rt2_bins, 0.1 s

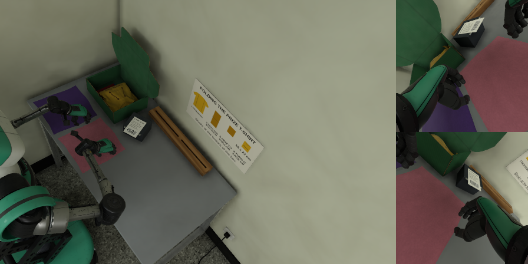R 448 29 65, 1 0 -100, 99 12 1, 31, tips 15 24 124, 21 69 126, 4 70 125, -13 70 121, -28 72 110. L 450 239 72, 0 1 -100, -99 17 0, 31, tips 15 -24 124, 21 -70 125, 4 -70 125, -12 -70 122, -27 -73 109. Base. Camera 78 -694 1534, 48 30 -82, 74 -64 19

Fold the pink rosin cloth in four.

0 127 128 125 128 127 127 174 128 128 128 128 128 128 128 128 128 128 128 128 128 128 128 126 129 124 129 126 133 174 128 128 128 128 128 128 128 128 128 128 128 128 128 128 128 128 128 128
